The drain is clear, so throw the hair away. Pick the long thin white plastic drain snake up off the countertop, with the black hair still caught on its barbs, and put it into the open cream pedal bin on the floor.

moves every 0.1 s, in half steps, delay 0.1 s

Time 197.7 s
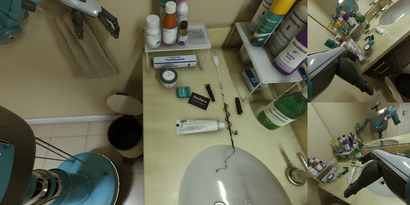C562 R502570235488550586599504512096t515488623i521606624m504606625e434594167 L451590361500600500400500496096t515512623i521394624m504394625e370584368

hold
Lm500502500
Li498500500m500519499
Li496500500m500544485
Li495500500m501555462
Lm502541456
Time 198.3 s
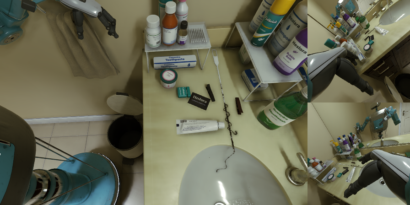C562 R502570235488550586599504512096t515488623i521606624m504606625e434594167 L451590361500600500400500496080t515512623i518394624m504439609e370584368

Li498500500m502518469
Lm501504487
Lm500501494
Li500501500m500500495
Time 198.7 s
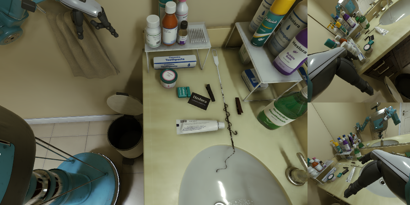C562 R502570235488550586599504512096t515488623i521606624m504606625e434594167 L451590361500600500400500496072t515512623i516395624m506456578e370584368

R498494494 L509504493500500494500t500494501i500506501
R497482486 L523512484499502486500t500489501i500511501
R494474480 L540518473498504478500t500488501i499514498
R494470478498500498500 L557524463496506470500t500489499i499514492
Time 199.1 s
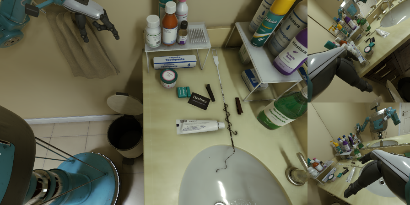C562 R501566232488550586599504512096t515488623i521606624m504606625e435592165 L458593357512599499401512498052t515501624i515410624m506456574e370588365

R494468476 L569526456495506466500t500489494i500513485
R494468474498500500500 L577524454495506466500t500488485i501511485
R492466473 L581522453497506468500t500489484i501510491
R494464472498498498500 L584518453498508470500t501491488i502510497
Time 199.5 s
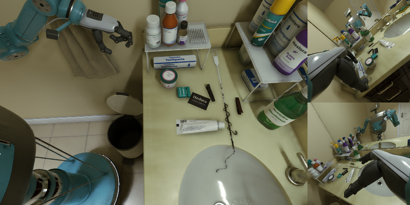C562 R500560227488551585599504511096t515488623i521606624m504606625e437589161 L474597348532595495405532501032t516487612i516424608m506456574e374596357

R494466472e511482489 L586514453498508472500t501489495i501506500
R494466472498500500500 L587512455498506474500t501490498i501505500
R492464473498500500500 L589510457498508478500t500498499i500502499e559526461
R492464473 L589506457498508480500t500496498i501506497m500500498
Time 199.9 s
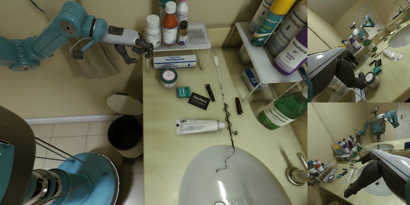C562 R498551220488553584599503512096t515488623i521606624m504606625e439584157 L496600337550586491414550507018t517477606i517431607m506456574e385602349

R492466475 L591504459499506484500t500501500i500501500m500500501
R494466474498500498500 L591502459501506486500t501497501i500500501m500500501
R494468474 L591498461501508486500t500498500i500503500m500500501
R494468474 L591496461501508488500t500492498i501508497m500500497
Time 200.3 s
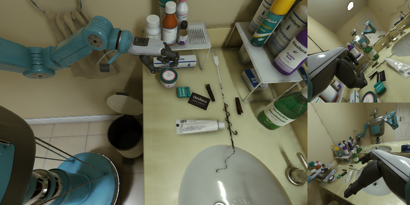C562 R497544214489554584599503512096t515488623i521606624m504606625e441579154 L516599329558581489420559511013t517474606i518435607m506457574e401603343

R494470476 L581494465501506492500t500499500i500501500m500500499
R494472478498498500500 L566494473502504494500i499496502m500500501
R495482486 L541496485502502496500i499495502
R498490494 L518498495
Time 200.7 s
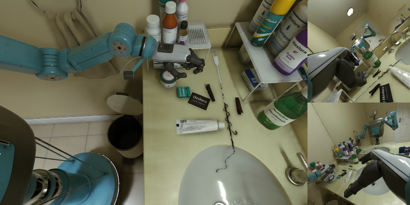C562 R496539211488554583599503513096t515488623i521606624m504606625e442575151 L528598324560579488422561514013t517473606i517433608m506457574e413601340

hold
hold
hold
R500502500
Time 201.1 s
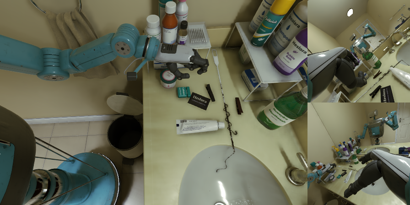C562 R496539210488554583599503512096t515488623i521606624m504606625e442575151 L528598324560579488422561514014t517473607i517433608m506457574e414601340

R500506500
R502510500e495504484 Le504510498
R502514500e494504474 Le508518497
R500518500e494508476 L500498500e508520501
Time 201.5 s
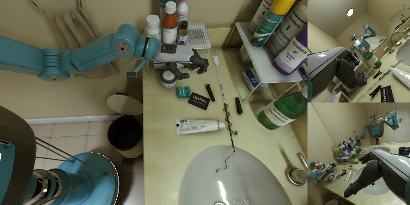C562 R496541210488554583599503512096t515488623i521606624m504606625e441576148 L528599324560579488422561514014t517473607i517433608m506457574e414603339

R500520500e494514480 Le510518503
R500526500e497518482 Le512522505
R502530500e497522482 Le514526505
R502534500e499526482 Le516528505
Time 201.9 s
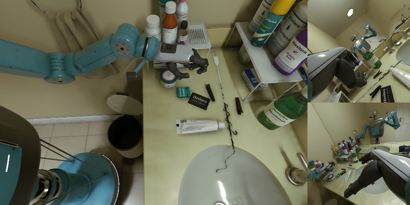C562 R496547210488554583599503512096t515488623i521606624m504606625e440579144 L528598324560579488422561514014t517473607i517433608m506457574e417608340

R500536500e499528484 L500498500e519530507
R500538500e499532484 Le521532506
R500540500e501534484 Le523532508
R500542500e501536484 Le525532508
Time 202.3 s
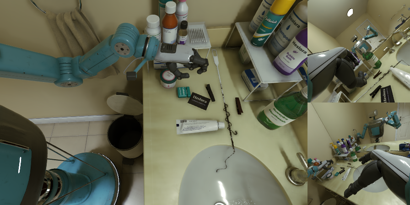C562 R496557210488554583599503512096t515488623i521606624m504606625e440586141 L528598324560579488422561514014t517473607i517433608m506457574e421614341

R500544500e501536486 L500498500e525532508
R500544500e499536486 Le525530508
R500544500e499536486 Le525528508
R500544500e499536486 Le527528510
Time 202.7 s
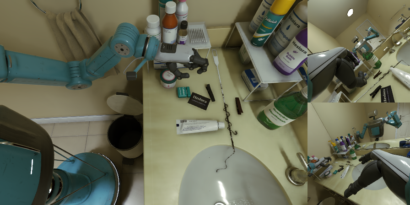C562 R496566211488554583599503512096t515488623i521606624m504606625e440594137 L528598324560579488422561514014t517473607i517433608m506457574e426621343

R500546500e501538488 Le529528510
R500544500e503538488 Le529528510
R500542500e503536488 Le531528510
R500538500e505534488 L500500500e533526509
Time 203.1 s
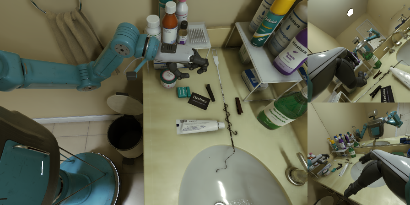C562 R496576211488554583599503512096t515488623i521606624m504606625e440603135 L528598324560579488422562514014t517473607i517433608m506457574e432627345

R500536500e507534489 Le533526509
R500534500e507534489 Le533524509
R500532500e507530489 Le531522508
R500528500e505526492 L500500500e527518506
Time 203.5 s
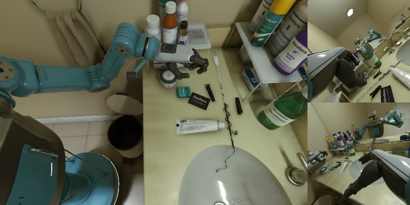C562 R496583211488554583599503512096t515488623i521606624m504606625e442610132 L528598324560579488422562514014t517473607i517433608m506457574e439633347

R498524500e501520492 Le520514504
R498520500e499516492 L500502500e516510505
R498516500e500512494 Le512508503
R500512500e500508494
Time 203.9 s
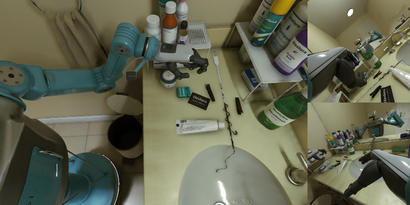C562 R496587211488554583599503512096t515488623i521606624m504606625e442613131 L528598324560579488422561514014t517473607i517433608m506457574e443635348

R500508500e498502494 L500502500
hold
hold
R500500500 L519516511501496510500
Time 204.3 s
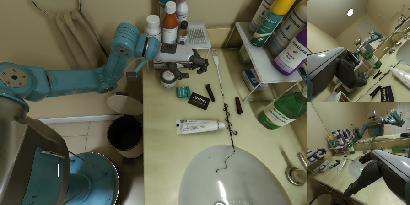C562 R496587211488554583599503512096t515488623i521606624m504606625e442613130 L528598324560579488423562514014t517473607i517433608m506457574e444636349

L542532521504492520500
L561544531506490526500
L571552536507488532500
L575558540507488534500
